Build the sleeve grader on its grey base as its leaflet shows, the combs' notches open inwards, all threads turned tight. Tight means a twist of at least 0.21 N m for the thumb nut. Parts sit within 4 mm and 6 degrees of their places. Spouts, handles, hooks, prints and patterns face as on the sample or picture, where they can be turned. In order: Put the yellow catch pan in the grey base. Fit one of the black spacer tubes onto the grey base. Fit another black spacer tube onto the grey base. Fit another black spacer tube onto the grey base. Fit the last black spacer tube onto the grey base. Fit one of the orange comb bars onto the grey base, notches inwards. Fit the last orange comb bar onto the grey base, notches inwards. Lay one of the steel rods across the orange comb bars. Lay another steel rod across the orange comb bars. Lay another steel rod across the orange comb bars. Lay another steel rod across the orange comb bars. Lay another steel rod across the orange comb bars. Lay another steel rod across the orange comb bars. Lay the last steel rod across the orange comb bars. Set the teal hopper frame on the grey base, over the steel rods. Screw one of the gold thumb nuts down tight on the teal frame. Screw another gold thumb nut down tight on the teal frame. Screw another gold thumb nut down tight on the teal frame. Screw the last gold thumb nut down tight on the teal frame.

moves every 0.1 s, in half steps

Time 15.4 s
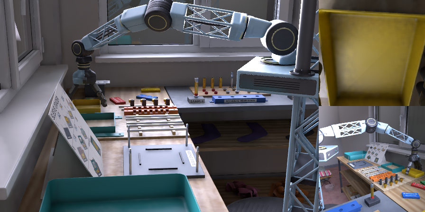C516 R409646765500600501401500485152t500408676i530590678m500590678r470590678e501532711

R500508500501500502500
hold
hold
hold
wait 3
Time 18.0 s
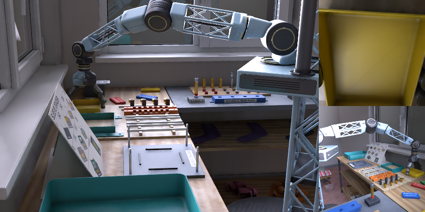C516 R408647765499600501401499485138t500417676i530578678m500578678r470578678e501532710

R502490499
R502476499
R508460493
R520454481
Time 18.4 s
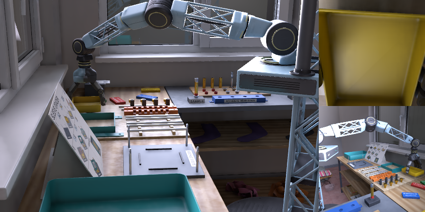C516 R409643765499600501401499485138t500417676i530578678m500578678r470578678e501529709

R537448463
R554438448e524406432
R566428439e534396424
R571426435e541396425
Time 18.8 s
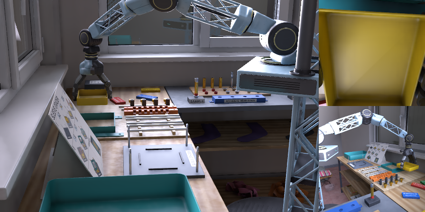C516 R421629754498600501401498485138t500417676i530578678m500578678r470578678e506511697

R571430430e547400429
R572438423e551408430
R572448411e554418426
R572462400e555428424
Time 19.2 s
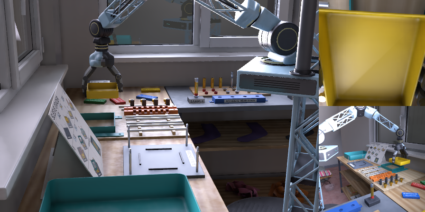C516 R435618738498600501401498485138t500417676i530578678m500578678r470578678e517491683

R570472392e557436423
R571482383499502498500e559444422
R570490379
R568496375
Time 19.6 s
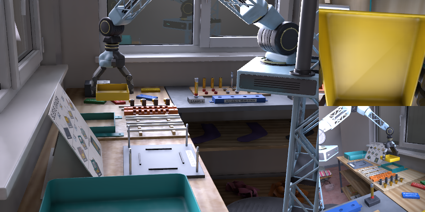C516 R449615714498600501401498486138t500417676i530578678m500578678r470578678e529479667

R567498373501502497500e559464427
R567498372e561468426
R567498372499502498500e562472430
R567500373e564476435
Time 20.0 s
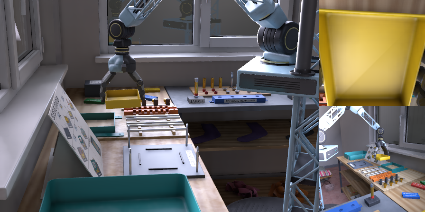C516 R463615688498600501401498488138t500417676i530578678m500578678r470578678e542471653

R567500373e566478439
R567500372499500498500e567480441
R566500374499502498500e567482442
R566500376e568486444
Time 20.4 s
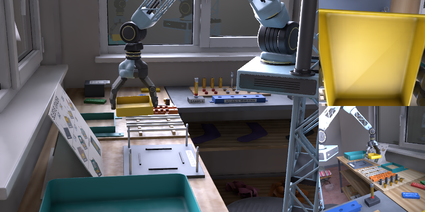C516 R476615663499600501401499489138t500417676i530578678m500578678r470578678e556467640

R566504376e566492445
R564510377e563496447
R563524384499502498500e553506449
R558538392e540516449
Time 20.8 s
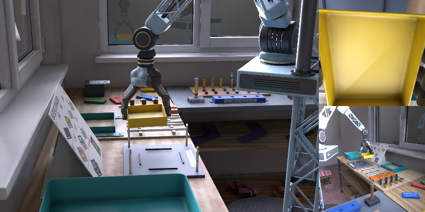C516 R489619638499600501400499490138t500417676i530578678m500578678r470578678e569466629

R552556404e525526451
R544572417e509536453
R541582430e497544456
R537582437e493546457
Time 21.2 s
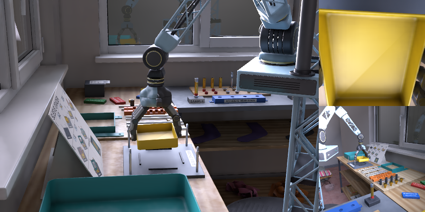C516 R498634621500600501400500490138t500417676i530578678m500578678r470578678e572473619

R530570447e494540464
R523552461e495530476
R513530478e495516489
Re497504497
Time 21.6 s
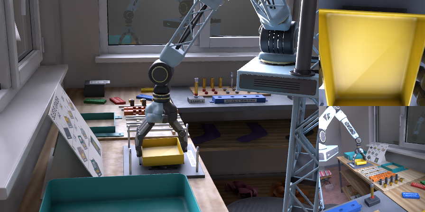C516 R502643614500600501400500490138t500417676i530578678m500578678r470578678e571480612

R500500500
hold
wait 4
R501498502
hold
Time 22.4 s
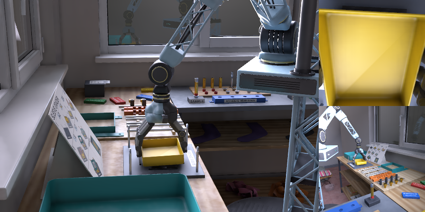C516 R502643614499600500400500490138t500417676i530578678m500578678r470578678e570480613

hold
hold
R501494497499500503500
R501490497500500506500
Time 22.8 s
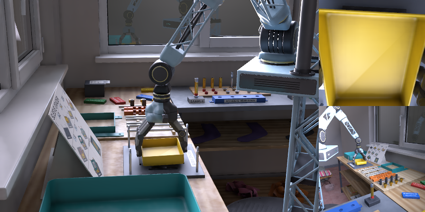C516 R502643614498600500401498490138t500417676i530578678m500578678r470578678e571480613

R503488497500500506500
R503490497500500506500
hold
hold
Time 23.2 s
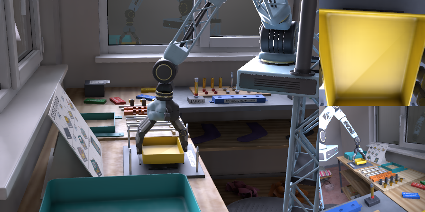C516 R503641614495600500401495490138t500417676i530578678m500578678r470578678e573478613

hold
hold
R501502502
R499508503
R498512501502500499500
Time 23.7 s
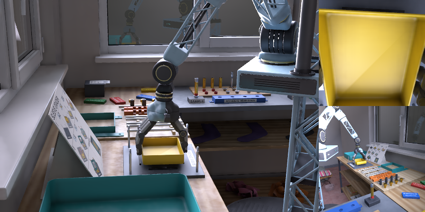C516 R502642614495600500401495490138t500417676i530578678m500578678r470578678e573478613

R498512501
R500510500
R501510502
R501510502
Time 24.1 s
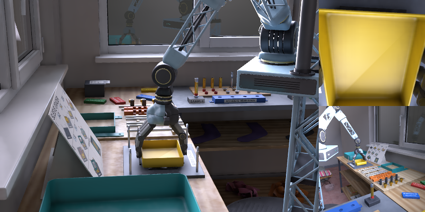C516 R502645614495600501401495490138t500417676i530578678m500578678r470578678e572481612

R500512500
R500508500
hold
R500500500
hold
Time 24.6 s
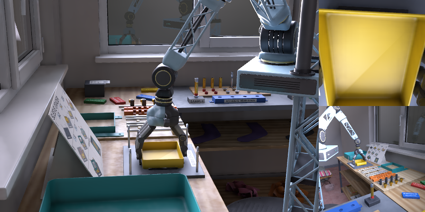C516 R502646614495600501401495490139t500416676i530578678m500578678r470578678e571481612

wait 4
Rt500506502i500497501m500497501r500497501
R502500499t500501500i500499500m500499500r500499500
Rt500499500i500501500m500501500r500501500
hold
R500500500t500499500i500501500m500501500r500501500
Ri500501500m500501500r500501500
Rt500496500i500504500m500504500r500504500
Rt500494500i500507500m500507500r500508500
Rt500493500i500510500m500506501r500505501
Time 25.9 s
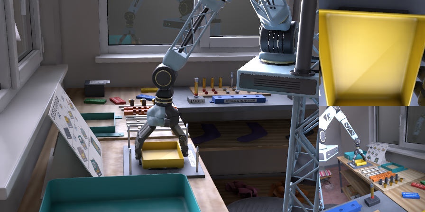C516 R502646614495600501401495490147t500412676i530582678m500582678r470582678e571481612

Rt500496500m500505501r500506500
Rm500504500
hold
Rr500501500
Rm500501500
R500496500
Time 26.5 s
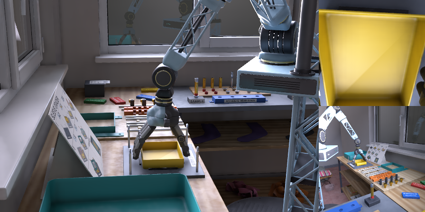C516 R502646614495600501401495490152t500407676i530591678m500591678r470591678e571481612

R500486500
R501472502
R501456502
R503452501
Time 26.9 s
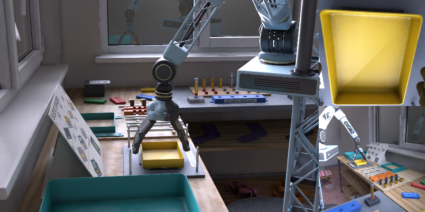C516 R502640614495600501401495490152t500407676i530591678m500591678r470591678e573478613

R502458499
R500472500
hold
hold
